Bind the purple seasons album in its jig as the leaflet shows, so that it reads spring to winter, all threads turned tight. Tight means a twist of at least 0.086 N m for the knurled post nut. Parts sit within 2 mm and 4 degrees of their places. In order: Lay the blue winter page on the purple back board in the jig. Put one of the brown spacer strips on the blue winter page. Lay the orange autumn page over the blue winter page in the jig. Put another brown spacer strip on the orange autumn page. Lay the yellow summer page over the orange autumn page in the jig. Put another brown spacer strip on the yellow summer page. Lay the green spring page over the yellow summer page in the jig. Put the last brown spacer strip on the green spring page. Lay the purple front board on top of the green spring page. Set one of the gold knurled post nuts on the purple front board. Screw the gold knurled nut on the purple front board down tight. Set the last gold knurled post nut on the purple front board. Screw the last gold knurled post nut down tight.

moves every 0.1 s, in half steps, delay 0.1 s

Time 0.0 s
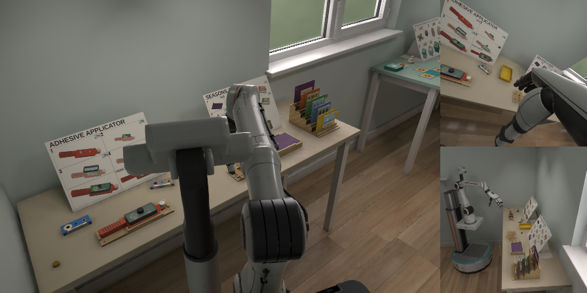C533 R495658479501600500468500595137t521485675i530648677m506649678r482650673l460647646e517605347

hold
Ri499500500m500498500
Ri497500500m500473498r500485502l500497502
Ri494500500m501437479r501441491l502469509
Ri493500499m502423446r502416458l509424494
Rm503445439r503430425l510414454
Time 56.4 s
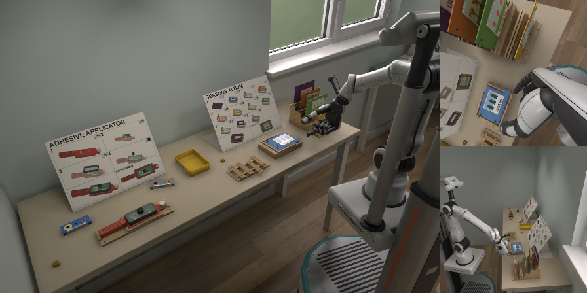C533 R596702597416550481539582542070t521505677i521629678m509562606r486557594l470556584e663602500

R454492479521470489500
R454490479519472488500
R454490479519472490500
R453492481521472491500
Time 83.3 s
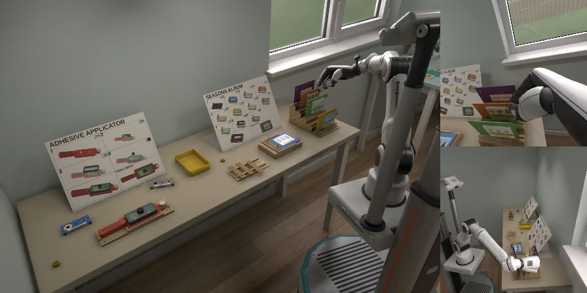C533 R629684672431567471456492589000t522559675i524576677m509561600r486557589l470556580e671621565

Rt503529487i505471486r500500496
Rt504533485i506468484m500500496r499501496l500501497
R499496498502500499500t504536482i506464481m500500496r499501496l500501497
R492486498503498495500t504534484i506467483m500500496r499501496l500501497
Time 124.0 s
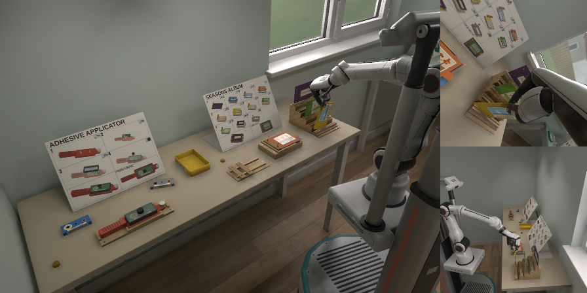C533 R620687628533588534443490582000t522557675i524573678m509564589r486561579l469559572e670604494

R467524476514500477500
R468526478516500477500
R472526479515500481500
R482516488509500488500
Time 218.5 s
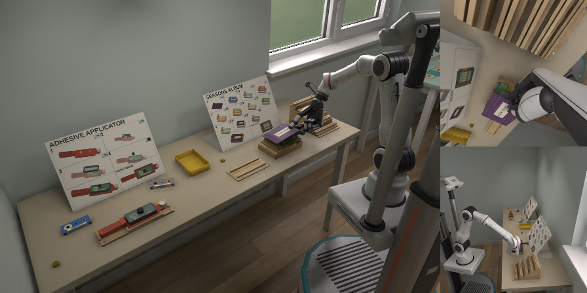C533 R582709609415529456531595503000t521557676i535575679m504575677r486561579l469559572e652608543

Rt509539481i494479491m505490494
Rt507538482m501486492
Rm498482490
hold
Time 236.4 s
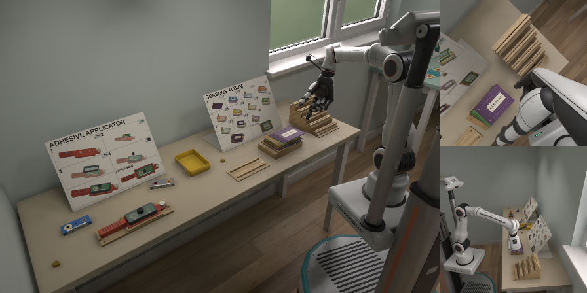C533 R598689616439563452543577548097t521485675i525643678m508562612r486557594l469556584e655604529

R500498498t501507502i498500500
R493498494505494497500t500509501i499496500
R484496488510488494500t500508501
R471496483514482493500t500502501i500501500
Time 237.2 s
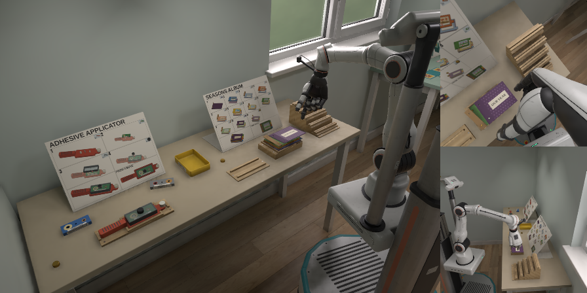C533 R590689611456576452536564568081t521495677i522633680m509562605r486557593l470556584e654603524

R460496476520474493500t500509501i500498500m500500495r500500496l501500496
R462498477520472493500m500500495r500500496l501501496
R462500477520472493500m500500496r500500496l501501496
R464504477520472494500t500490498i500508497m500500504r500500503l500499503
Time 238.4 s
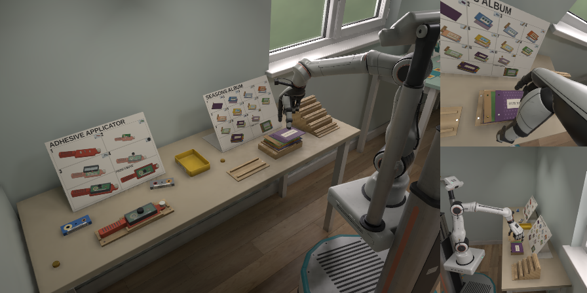C533 R567695598494597476483522596086t521493676i522639678m509562606r486557594l470555585e656602514

R468514478518470500500
R470512478518470502500
R473512477518470502500
R474514479518470502500
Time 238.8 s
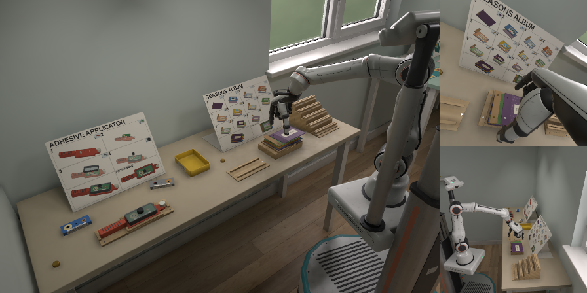C533 R560698594499599489461509592086t521493676i522639678m509562606r486557594l470555585e658602512

R476518482516472504500
R484520488514478503500
R494520492510484502500
R499514496504492501500
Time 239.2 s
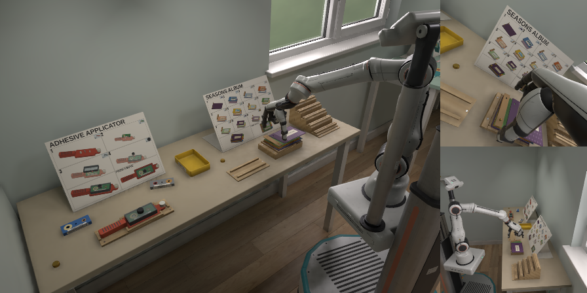C533 R555702591499600501444499583086t521493676i522639678m509562606r486557594l470555585e659602511

R502506499502498500500
hold
hold
R502498500
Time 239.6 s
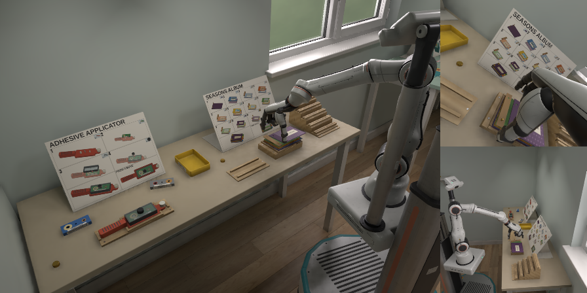C533 R555704591499600502442498581086t521493676i522639678m509562606r486557594l470555585e659602511

hold
hold
R501498502
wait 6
R500506484
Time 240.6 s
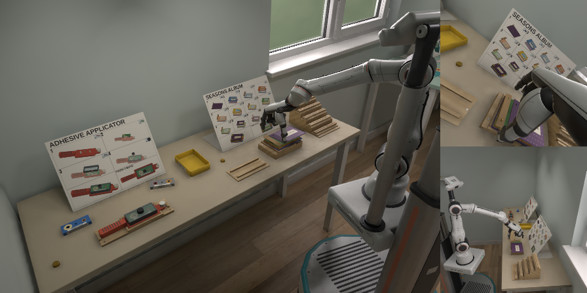C533 R555704591499600502442498581086t521493676i522639678m509562606r486557594l470555585e659602512

R497514468
R494518457
R494518457
R495522468
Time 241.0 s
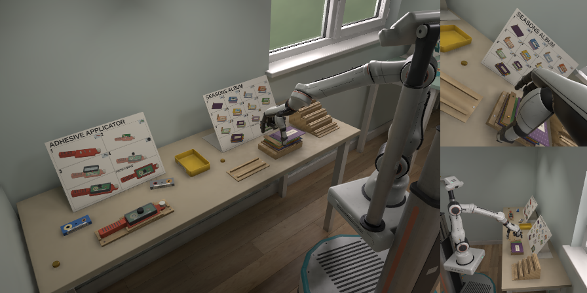C533 R554707584499600502442497581086t521493676i522639678m509562606r486557594l470555585e660602511

R498524481
R500524492
R501518496
R502510500
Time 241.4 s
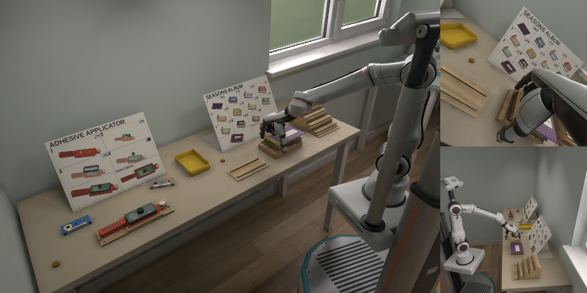C533 R553712580499600502442498581086t521493676i522639678m509562606r486557594l470555585e658602511

hold
hold
hold
hold
R506500501
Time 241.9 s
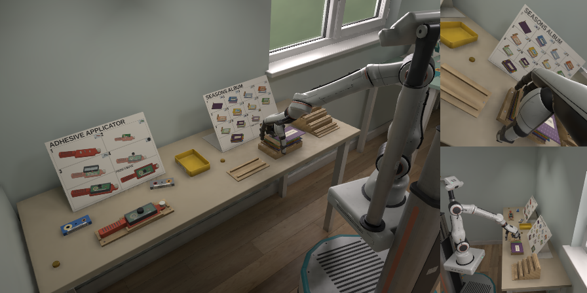C533 R553713581499600502442498581086t521493676i522639678m509562606r486557594l470555585e658602512

R507500504
R507498504
R507498504
R507498504
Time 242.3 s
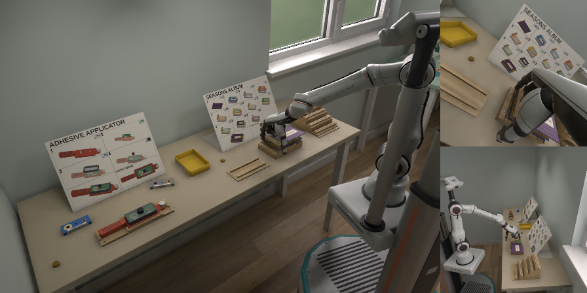C533 R554713581499600502442498581086t521493676i522639678m509562606r486557594l470555585e658602511

hold
R504498501
R506500501
hold
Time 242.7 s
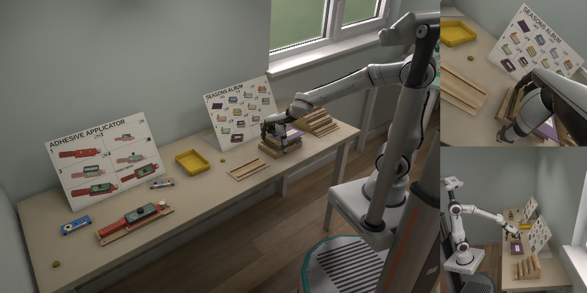C533 R555713582499600502442498581086t521493676i522639678m509562606r486557594l470555585e659602511

R503498503
hold
R504498501
hold
R504498501
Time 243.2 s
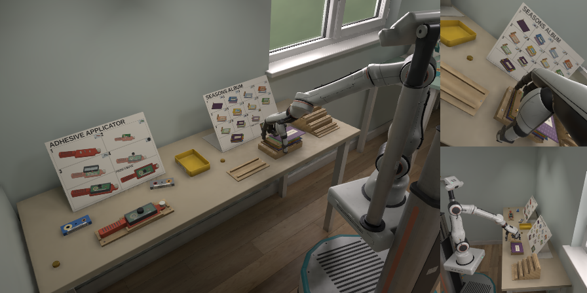C533 R555713582499600502442498581086t521493676i522639678m509562606r486557594l470555585e659602511

hold
hold
hold
R502488500
R502476500
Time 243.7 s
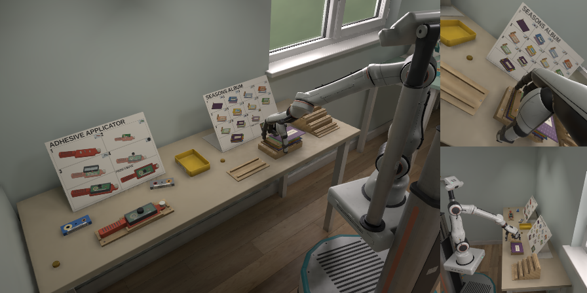C533 R556713582499600502442498581086t521493676i522639678m509562606r486557594l470555585e659602511

R506470508
R512474519
R523484534
R530492546500498500500
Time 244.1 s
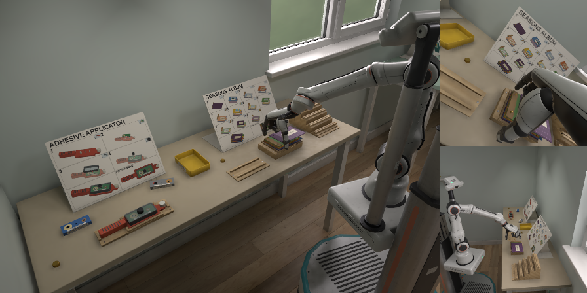C533 R557707585499600502442498581086t521493676i522639678m509562606r486557594l470555585e661602510

R535496552
R534498554
R532504549
R527510541
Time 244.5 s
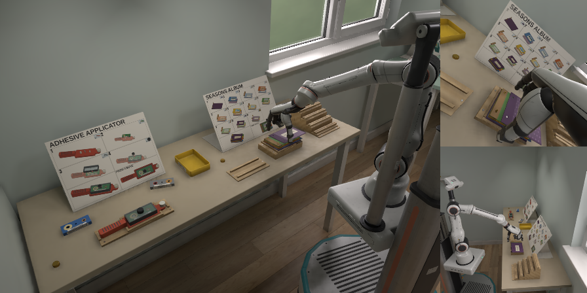C533 R564707596499600502441498581086t521493676i522639678m509562606r486557594l470555585e660602510

R519520525500500500500
R511526513
R505528505
R502526500
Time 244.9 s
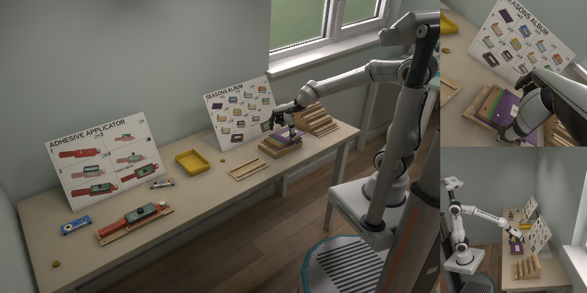C533 R567712601499600501441498581086t521493676i522639678m509562606r486557594l470555585e658602513

R502522499
R502514500
R502506500
R502504500
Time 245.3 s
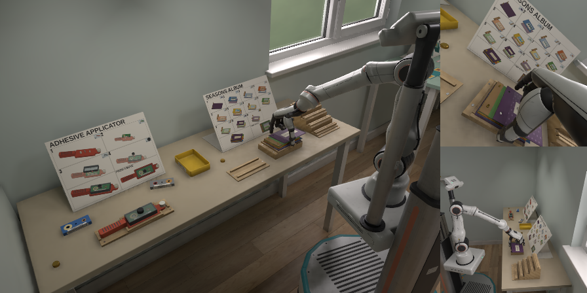C533 R567716601499600502441498581086t521493676i522639678m509562606r486557594l470555585e656602514

hold
hold
R502498499
hold
hold
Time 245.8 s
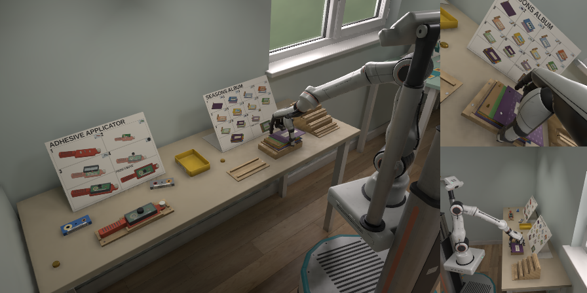C533 R567717601499600502441498581086t521493676i522639678m509562606r486557594l470555585e656602514

R500498502
R499498504
R499498504
R499498504
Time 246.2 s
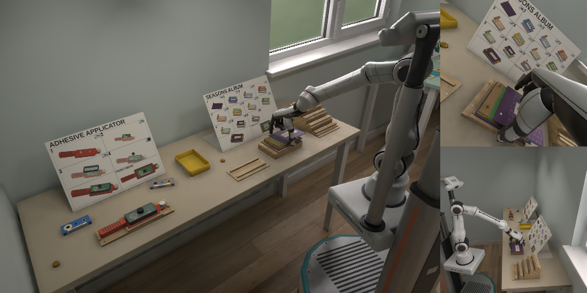C533 R567717602499600502441498581086t521493676i522639678m509562606r486557594l470555585e656602515

R499498504
R499498504
R500498502
R500498502
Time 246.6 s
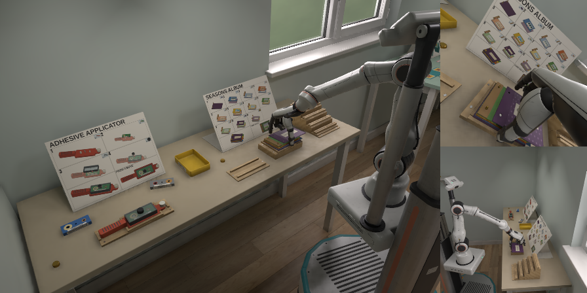C533 R566717603499600501441498581087t521493676i522639678m509562606r486557594l470555585e655602515

R500498502
R500498502
R500500502t500502501
hold
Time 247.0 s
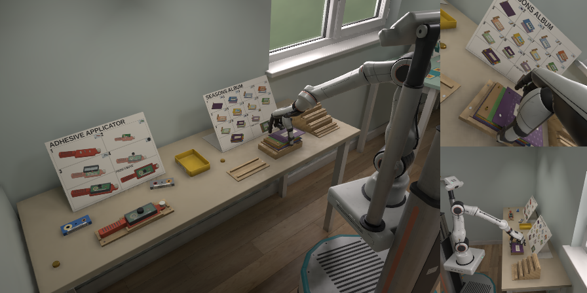C533 R566717603499600502441498581087t521492676i522639678m509562606r486557594l470555585e655602516

hold
R502498500
hold
hold
R511498498
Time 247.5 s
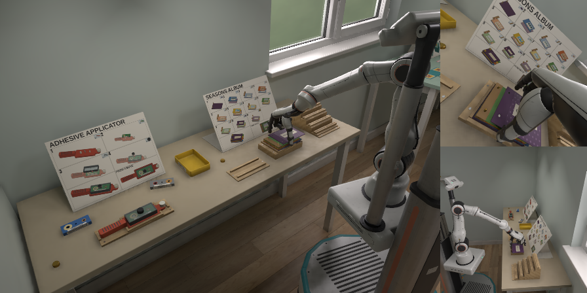C533 R566717603499600502441498581087t521493677i522639678m509562606r486557594l470555585e655602516

R518496500t501502500
R527496507t500501500
R530496513
R531496516t500499500
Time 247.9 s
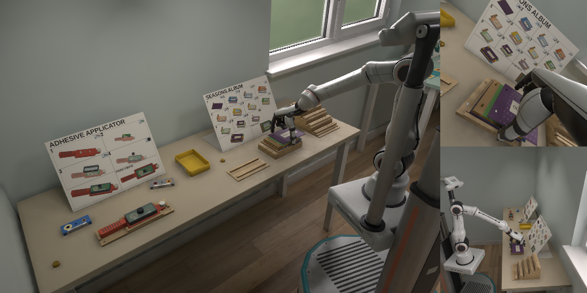C533 R571716605499600502441498581085t521494677i522639678m509562606r486557594l470555585e657602514

R529496515502500500500
R525496508
R518498500
hold
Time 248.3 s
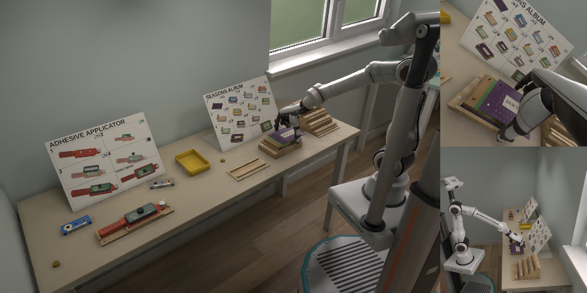C533 R576716607498600503441497581086t521493677i522639678m509562606r486557594l470555585e658602512

hold
hold
Rt500501500i500495501
Rt500503500i500493501
